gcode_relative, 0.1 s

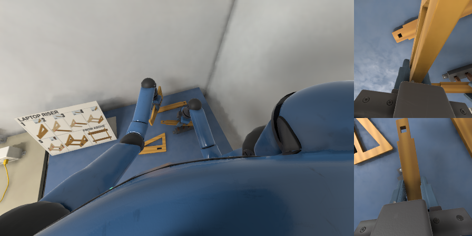R 429 -145 100, 13 32 -94, 93 -37 0, 31. L 573 -26 121, -3 -3 -100, -54 -84 4, 16. Base. Camera 90 -19 851, 44 -14 -89, -31 -95 0

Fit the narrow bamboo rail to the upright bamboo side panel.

T1 G91 G1 X3.4 Y14.3 Z4.0 A-0.2 B0.1 C-0.6 S0.2
T2 G91 G1 X1.6 Y14.9 Z-1.6 A-0.2 B0.1 C1.9 S0.2
